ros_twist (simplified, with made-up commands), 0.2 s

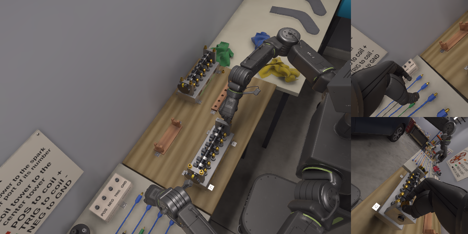R 421 -25 176, 0 0 -100, 7 100 0, 3, tips 13 28 104, 13 48 105, 6 38 53, -8 36 47, -18 35 43. L 523 400 210, 1 0 -100, -100 10 -1, 20, tips 13 -17 104, 13 -62 105, 6 -36 62, -9 -34 56, -18 -33 50. Base. Camera 275 560 1108, 33 -45 -83, -88 -46 -10

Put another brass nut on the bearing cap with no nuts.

right_twist: {linear: {x: -0.001, y: 0.001, z: -0.004}, angular: {x: 0.02, y: -0.01, z: 0.00}}
right_gripper: {position: 0.000}
right_thumb: {thumb_x: 0.000, thumb_y: 0.000, thumb_z: 0.000}
right_index: {index_x: 0.000, index_y: 0.000, index_z: 0.000}
right_middle: {middle_x: 0.000, middle_y: 0.000, middle_z: 0.000}
right_ring: {ring_x: 0.000, ring_y: 0.000, ring_z: 0.000}
right_little: {little_x: 0.000, little_y: 0.000, little_z: 0.000}
left_twist: {linear: {x: 0.000, y: 0.000, z: 0.000}, angular: {x: 0.00, y: 0.00, z: 0.00}}
left_gripper: {position: 0.020}
left_thumb: {thumb_x: 0.000, thumb_y: 0.000, thumb_z: 0.000}
left_index: {index_x: 0.000, index_y: 0.000, index_z: 0.000}
left_middle: {middle_x: 0.000, middle_y: 0.000, middle_z: 0.000}
left_ring: {ring_x: 0.000, ring_y: 0.000, ring_z: 0.000}
left_little: {little_x: 0.000, little_y: 0.000, little_z: 0.000}
cmd_vel: {linear: {x: 0.000, y: 0.000}, angular: {z: 0.00}}
